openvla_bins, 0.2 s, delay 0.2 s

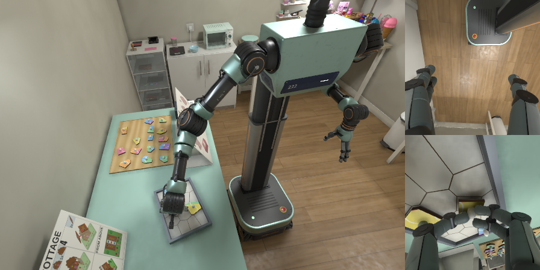R -131 339 957, -13 42 90, -99 -7 -10, 5, tips 0 -13 130, 12 11 131, -12 7 130. L 687 71 1096, 2 72 69, -17 -68 72, 126, tips 0 75 145, 12 -74 147, -12 -74 147. Base. Camera 930, -5 -72 -69

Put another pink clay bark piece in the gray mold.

129 129 129 128 128 128 2 128 128 128 128 128 128 128 128 128 128 128 128 128 128 128 255 128 128 128 128 128 128 128 128 128 128 128 128
